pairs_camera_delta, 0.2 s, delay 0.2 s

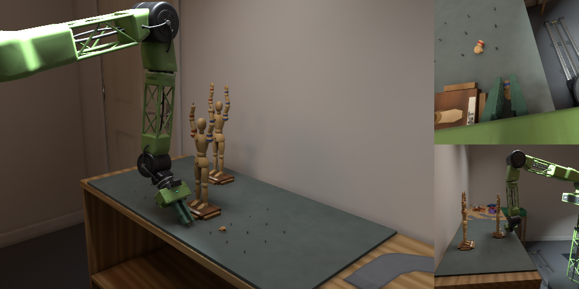R -87 260 1352, 52 81 -28, -68 20 -71, 14. Base. Camera 1487, 1 -96 -28

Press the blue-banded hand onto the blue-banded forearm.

position x=+2 y=-55 z=-10 rotation rx=+8.8 ry=-4.3 rz=+8.0 grip=-14 | base forward=+0 left=+0 turn_left=+0.0
